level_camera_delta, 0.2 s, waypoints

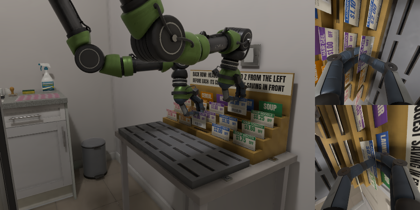R 298 148 801, 38 83 40, 78 -52 35, 0, tips 0 7 135, 12 19 147, -12 19 147. L 161 219 858, 53 84 14, -69 52 -51, 0, tips 0 -8 135, 12 -19 146, -12 -19 146. Base. Camera 305, 0 20 98, 100 1 0

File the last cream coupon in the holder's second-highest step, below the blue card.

R508518518t500501500i500496499m500496498 L512509507500500500500t500500500i500504499m500504499 B500500500
